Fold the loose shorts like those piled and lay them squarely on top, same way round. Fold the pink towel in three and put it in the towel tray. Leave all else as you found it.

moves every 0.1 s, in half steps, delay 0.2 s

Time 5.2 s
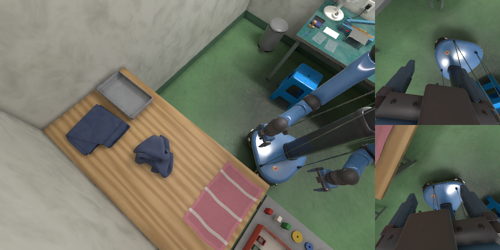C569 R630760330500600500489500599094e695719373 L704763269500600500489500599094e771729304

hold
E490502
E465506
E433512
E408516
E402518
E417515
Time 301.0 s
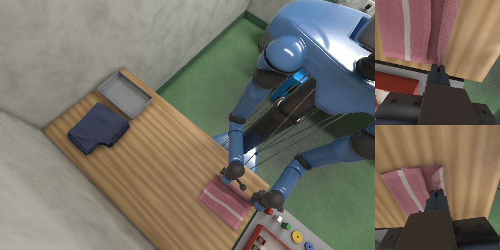C569 R574772270501600490563507577005e590734352 L612772240496600495563507577004e676734291

R476502471508500494500 L475502474508500494500
R474508472509500492500 L476506471509500492500
R474510472509500492500 L476510471511500491500
R476512471509500492500 L474512472511500491500
R476514471509500492500 L475514474509500492500
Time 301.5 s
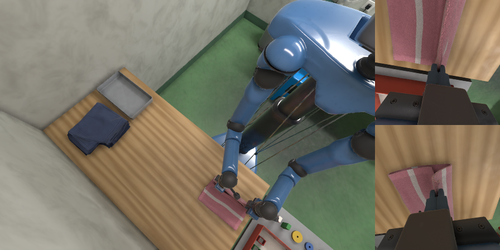C569 R567773262507600497564498577005e586732340 L605773232501600501563498577004e665733282

R475514474511500491500 L477514475509500492500
R477514475511500491500 L477516475509500492500
R478516477509500492500 L480516475511500491500
R478520477511500491500 L481518477511500491500
R481522477512500490500 L479522478511500491500
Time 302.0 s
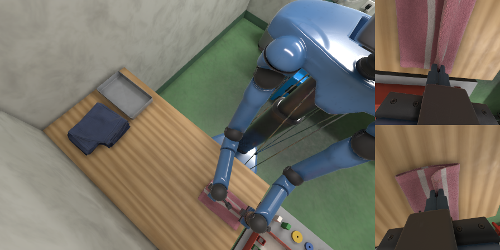C569 R560777254515599507563485576005e580727326 L598777225509599511563486576004e653730272

R479524478511500491500 L479524481512500490500
R482524481511500491500 L483524483512500490500
R486522483511500491500 L484522484511500491500
R487520485509500492500 L487520485509500492500
R488518486508500494500 L490518488508500494500
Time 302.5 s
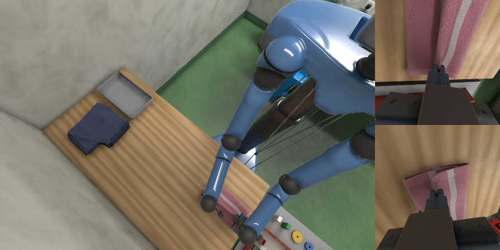C569 R555784248524596517561472574005e572719313 L593784219519596522561471574004e642723261

R491514489506500495500 L494516492506500495500
R495512494505500496500 L495512494505500496500
R496508498503500497500 L497506497503500497500
R497504500503500497500 L499502498503500497500
hold
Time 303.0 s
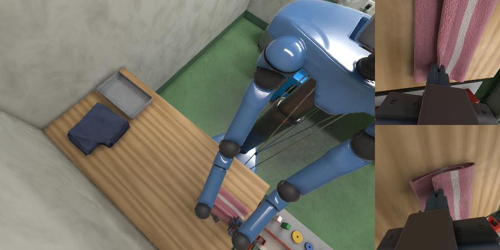C569 R552788245529593523559464572005e567709302 L591788216523593527559464572004e635716254

L500500500
hold
hold
R497498497497500503510 L497500497497500503510
R495498494494500505521 L495500494494500505522
R492496491492500506500 L492498491492500506500
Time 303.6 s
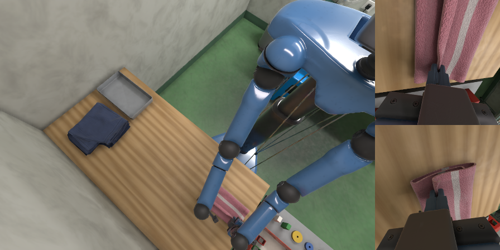C569 R552789245529593524559463572005e565707300 L591788216524593528559463572004e634715252

R493496488491500508533 L491494489491500508534
R493496488489500509500 L491494489489500509500
R490494488489500509525 L491496489489500509529
R490494488489500509500 L490496488489500509500
R490494488489500509506 L491496489491500508507
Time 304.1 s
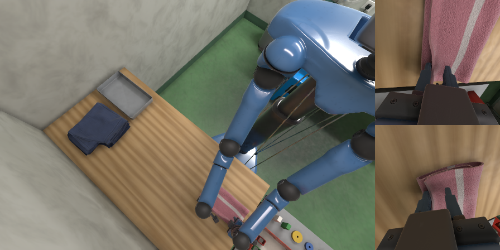C569 R550788243524595518561471574033e568711304 L589788214519596522561471574028e636718255

R492496491491500508500 L491494489491500508500
R495498494492500506500 L494496492492500506500
R497498497 L497498497
L500500500498500501500
hold
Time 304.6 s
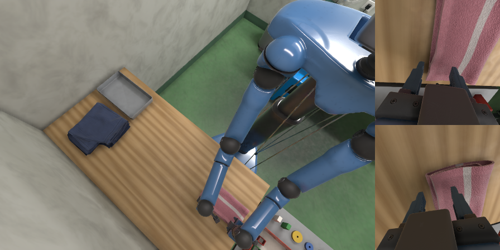C569 R548787240516598508563484576056e570715308 L586787211510599512563484576056e638720257

L500500500
hold
hold
R499510498503500500500 L499510498502500499500
R500522497506500501500 L499520498503500497500
R502526499 L500524497503500497500
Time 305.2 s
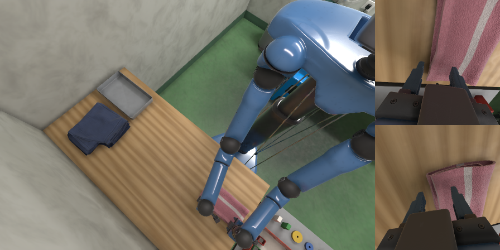C569 R548787240515599507563485576056e570715308 L586787211510599511563485576056e639720258

R500524500 L502524499
R501518502 L500518500
R500510500 L500512503
R500506500 L501506502
R500506500 L500506500
